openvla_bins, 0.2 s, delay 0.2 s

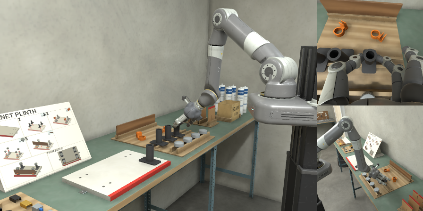R 115 109 1726, -60 59 54, 57 -16 81, 27, tips 0 -27 175, 30 97 175, 0 24 177, -30 96 175. Base. Camera 535, 1 -98 -20

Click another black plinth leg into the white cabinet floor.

128 113 125 128 128 128 22 128 128 128 128 128 128 128 128 128 128 128 128 128 128 128
